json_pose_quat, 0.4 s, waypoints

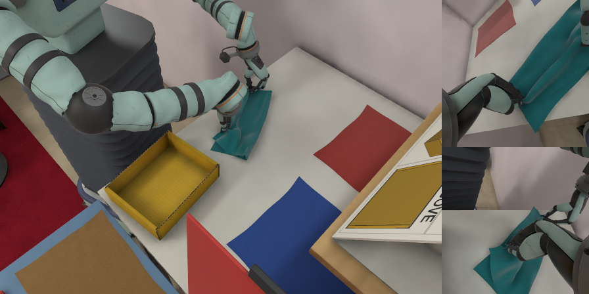R 445 18 30, 7 -23 -97, -30 92 -24, 0, tips 14 38 102, 18 46 105, 7 46 104. L 435 194 27, -27 -4 -96, -95 -13 27, 0, tips 13 -39 102, 20 -45 105, 7 -45 105. Base. Camera 739 -505 780, -29 50 -81, 87 49 -1
{"right": {"position": [0.445, 0.018, 0.030], "rotation": [0.016, -0.155, 0.980, -0.122], "gripper": 0.000, "thumb": [0.014, 0.038, 0.102], "index": [0.018, 0.046, 0.105], "middle": [0.007, 0.046, 0.104]}, "left": {"position": [0.435, 0.194, 0.027], "rotation": [0.105, 0.747, -0.651, -0.091], "gripper": 0.000, "thumb": [0.013, -0.039, 0.102], "index": [0.020, -0.045, 0.105], "middle": [0.007, -0.045, 0.105]}, "base": [0.000, 0.000, 0.000]}

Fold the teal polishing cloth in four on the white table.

{"right": {"position": [0.447, 0.016, 0.025], "rotation": [0.016, -0.155, 0.981, -0.112], "thumb": [0.019, 0.069, 0.082], "index": [0.016, 0.023, 0.091], "middle": [0.004, 0.035, 0.098]}, "left": {"position": [0.435, 0.195, 0.023], "rotation": [0.074, 0.751, -0.654, -0.062], "thumb": [0.018, -0.069, 0.082], "index": [0.015, -0.021, 0.091], "middle": [0.004, -0.033, 0.098]}}
